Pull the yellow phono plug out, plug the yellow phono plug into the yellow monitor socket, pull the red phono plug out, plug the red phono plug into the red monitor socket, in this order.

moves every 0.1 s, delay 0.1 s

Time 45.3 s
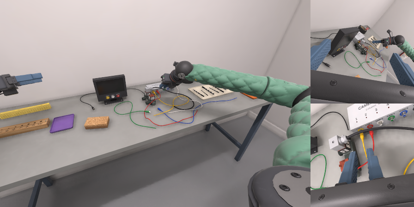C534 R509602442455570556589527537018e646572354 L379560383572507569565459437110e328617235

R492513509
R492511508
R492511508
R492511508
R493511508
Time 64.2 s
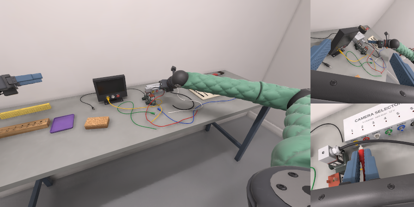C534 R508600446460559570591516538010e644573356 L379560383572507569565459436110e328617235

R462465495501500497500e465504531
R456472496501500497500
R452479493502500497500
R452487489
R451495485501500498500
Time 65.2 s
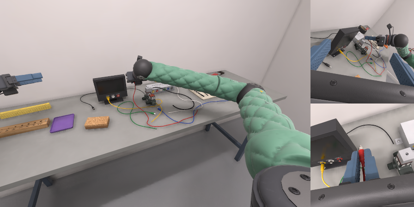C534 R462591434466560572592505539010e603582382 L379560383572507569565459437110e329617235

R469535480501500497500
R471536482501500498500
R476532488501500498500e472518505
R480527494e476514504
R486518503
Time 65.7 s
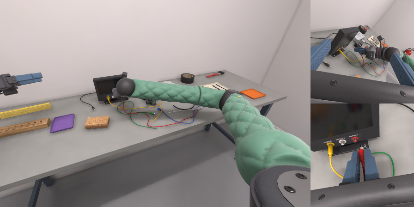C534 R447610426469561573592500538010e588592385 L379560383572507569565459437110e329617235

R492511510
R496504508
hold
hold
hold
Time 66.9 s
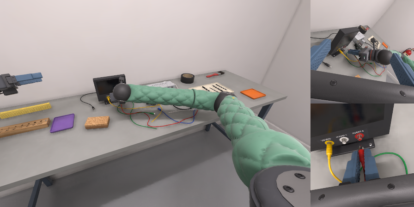C534 R444615429469561573592500539010e586594385 L379560383572507569565459436110e329617235

R498502506
R497502507
R498499506501500500500
R498498505
R498498504
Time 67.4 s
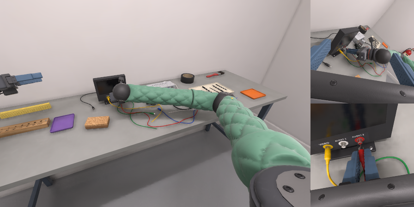C534 R443616432469560574592500539010e585594385 L379560383572507569565459437110e329617235

hold
hold
hold
hold
R500499502
R499498504
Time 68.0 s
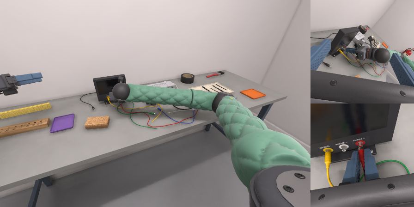C534 R442616433469560574592500539010e584594386 L379560383572507569565459436110e329617235

R498498506
R497498507
R497498507
R497499508
R498499507501500500500
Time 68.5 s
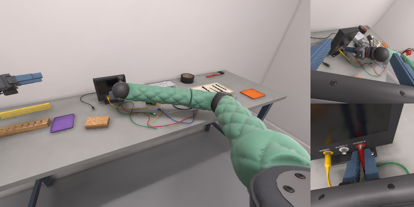C534 R441616435469561573592500539010e583594386 L379560383572507569565459436110e329617235

hold
R500498502
R501498499
hold
hold
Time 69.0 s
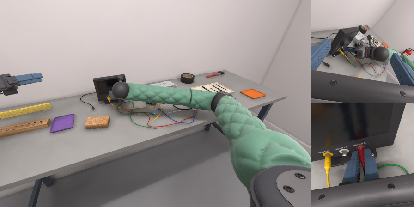C534 R441616435469560574592500539010e583594386 L379560383572507569565459437110e329617235

hold
R501498499500500500510
R501498499500500500508
hold
hold
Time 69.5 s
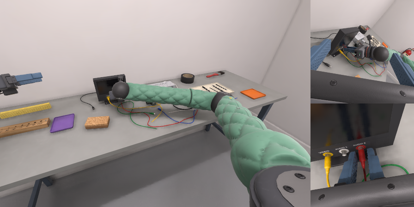C534 R441615435469561573592500539018e583594386 L379560383572507569565459436110e329617235

R502496495
R505491488e499496501
R508484481500500500532
R510477476
R510470475
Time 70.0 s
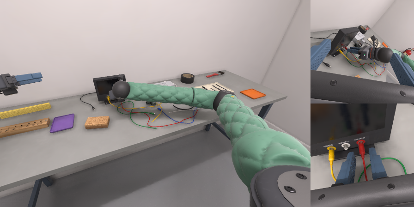C534 R444610428469560574592500539047e586591386 L379560382572507569565459436110e329617235

R510463477
R508464480
R506469484e498488503
R504477489e498489503
R503490495e497498501
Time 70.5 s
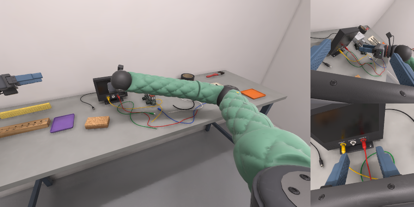C534 R448594419469561574592500539050e588584387 L379560383572507569565459436110e329617235

Re497503500
hold
hold
hold
hold
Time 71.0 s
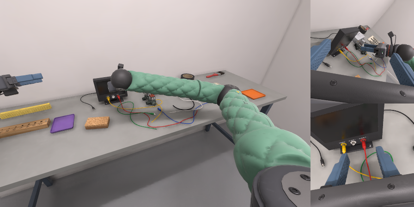C534 R448594418469561573592500539050e588585387 L379561383572507569565459436110e329617235

hold
hold
hold
hold
hold
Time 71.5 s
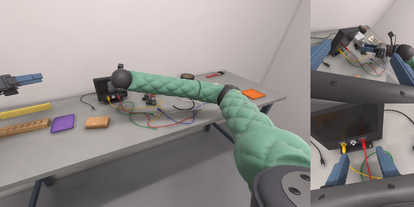C534 R448594418469561573592500539050e588585387 L379561383572507569565459436110e329617235

done
